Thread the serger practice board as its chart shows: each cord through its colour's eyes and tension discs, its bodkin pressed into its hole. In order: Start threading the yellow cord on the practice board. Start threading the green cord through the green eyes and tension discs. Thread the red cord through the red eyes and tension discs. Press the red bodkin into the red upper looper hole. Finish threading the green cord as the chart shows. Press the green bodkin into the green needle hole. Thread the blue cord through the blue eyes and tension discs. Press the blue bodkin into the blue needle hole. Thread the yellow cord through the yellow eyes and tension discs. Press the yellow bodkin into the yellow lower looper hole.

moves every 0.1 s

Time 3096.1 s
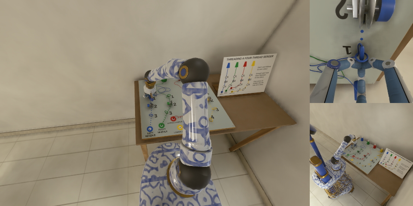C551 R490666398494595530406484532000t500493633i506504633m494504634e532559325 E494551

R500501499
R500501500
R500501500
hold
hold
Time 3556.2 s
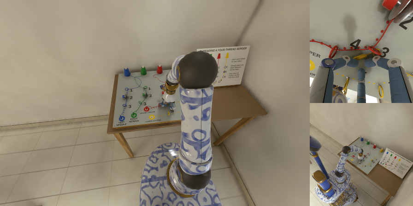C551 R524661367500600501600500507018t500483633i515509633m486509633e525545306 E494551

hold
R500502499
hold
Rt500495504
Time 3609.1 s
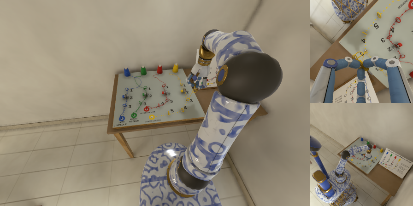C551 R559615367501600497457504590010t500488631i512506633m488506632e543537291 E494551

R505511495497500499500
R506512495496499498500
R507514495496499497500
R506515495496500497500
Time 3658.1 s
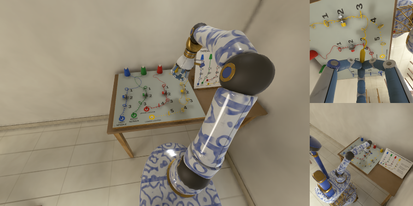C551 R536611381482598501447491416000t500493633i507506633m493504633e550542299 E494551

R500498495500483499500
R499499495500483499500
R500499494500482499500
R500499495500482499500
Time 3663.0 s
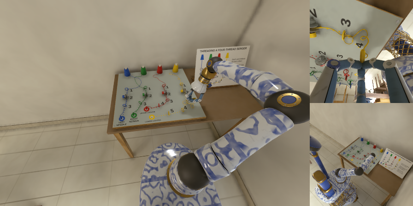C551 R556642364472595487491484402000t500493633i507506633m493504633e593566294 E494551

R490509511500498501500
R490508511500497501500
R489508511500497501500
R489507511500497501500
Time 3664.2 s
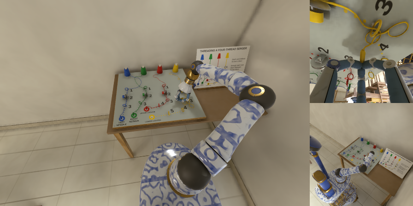C551 R541655374471594481509483402000t500493633i507506633m493504633e589577312 E494551

R488511496500497500500
R489509495500498500500
R491507494
R492506495500499500500
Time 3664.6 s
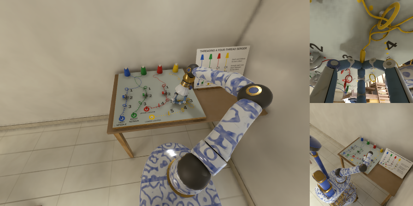C551 R537659372472594480512483402000t500493633i507506633m493504633e588578314 E494551

R493504495
R494503496
hold
hold
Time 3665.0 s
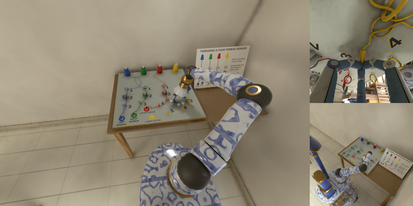C551 R535660371472594480512483402000t500493633i507506633m493504633e588578314 E494551

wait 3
R500501500
R500502500
R500502500
R500502500
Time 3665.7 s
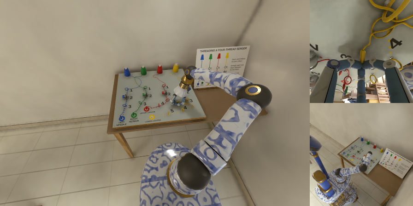C551 R535661371472594480512483402000t500493633i507506633m493504633e588578314 E494551

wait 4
R500500500
hold
hold
hold
R500501500
hold
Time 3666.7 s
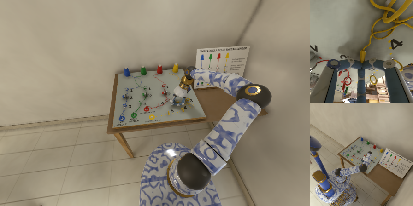C551 R535661371472594480512483402000t500493633i507506633m493504633e588578314 E494551

hold
hold
R500500500
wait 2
R500500500
R500501500
hold
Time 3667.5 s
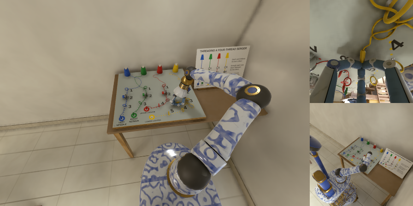C551 R535662371472594480512483402000t500493633i507506633m493504633e588578315 E494551

hold
hold
R500500500
R500501500
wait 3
R500500500
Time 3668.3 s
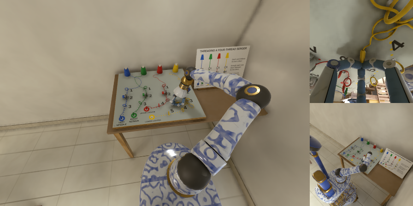C551 R535662371472594480512483402000t500493633i507506633m493504633e588579315 E494551

R500501500
hold
hold
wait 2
R500501500
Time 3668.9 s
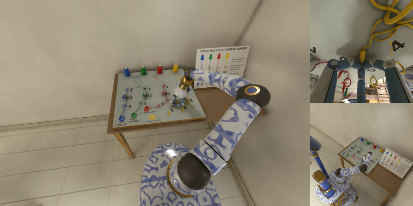C551 R535662371472594480512483402000t500493633i507506633m493504633e588579315 E494551

hold
hold
hold
hold
R500501500
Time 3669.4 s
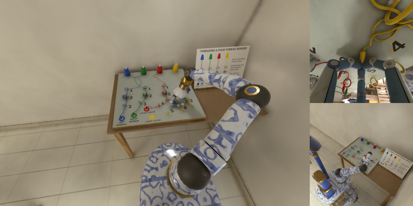C551 R535663371472594480512483402000t500493633i507506633m493504633e588579315 E494551

hold
hold
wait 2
R500501500
hold
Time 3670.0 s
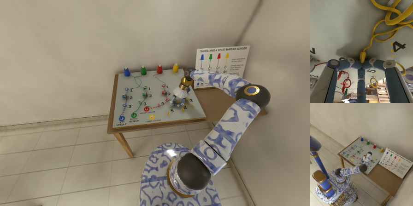C551 R535663371472594480512483402000t500493632i507506633m493504633e588579315 E494551

hold
hold
Rt500501499i499499499m502499498
Rt500501500i499500500m501500500
Rt500499500i501501500m499501500
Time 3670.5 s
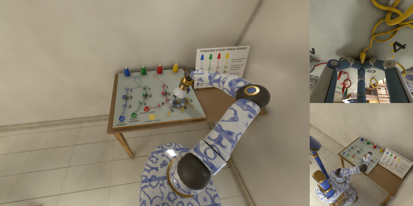C551 R535663371472594480512483402000t500493632i507506633m493504633e588579315 E494551

Rt500498500i502501500m498501500
Rt500494500i505502500m496502499
Rt500494500i505501500m496502499
hold
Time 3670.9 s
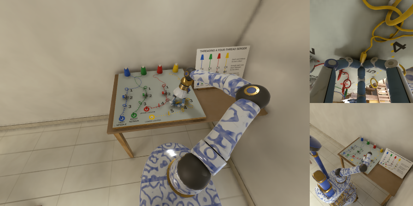C551 R535663371472594480512483402009t500488633i510508633m490506633e588579315 E494551

hold
hold
Ri500499500
hold
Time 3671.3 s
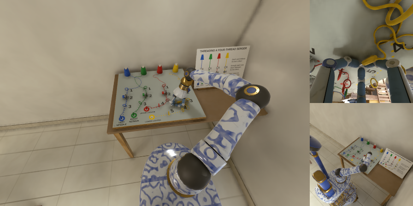C551 R535663371472594480512483402012t500486632i512508633m488507633e588579315 E494551

hold
hold
hold
hold
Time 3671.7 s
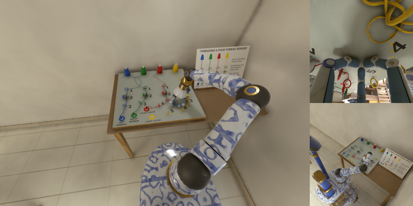C551 R535663371472594480512483402012t500486632i512507633m488507633e588579315 E494551

hold
hold
hold
hold
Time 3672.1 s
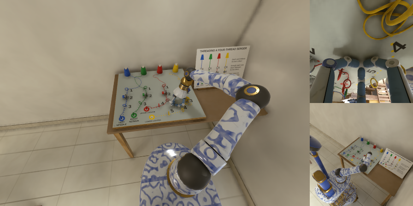C551 R535663371472594480512483402012t500486632i512507633m488507633e588579315 E494551

hold
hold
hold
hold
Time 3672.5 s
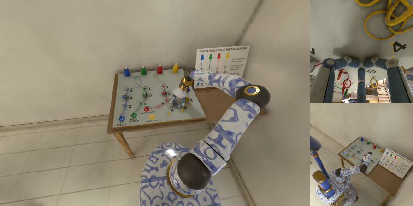C551 R535663371472594480512483402012t500486632i512507633m488507633e588579315 E494551

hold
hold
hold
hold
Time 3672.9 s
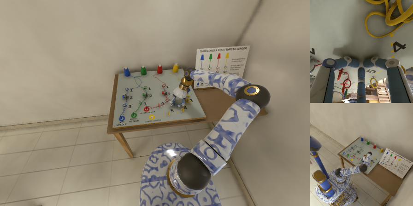C551 R535663371472594480512483402012t500486632i512507633m488507633e588579315 E494551

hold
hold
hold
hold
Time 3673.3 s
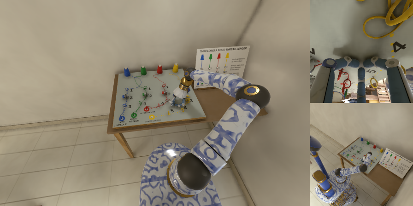C551 R535663371472594480512483402012t500486632i512507633m488507633e588579315 E494551

Rm501500500
Rt500502499i498499498m502499498
hold
Rm502499499
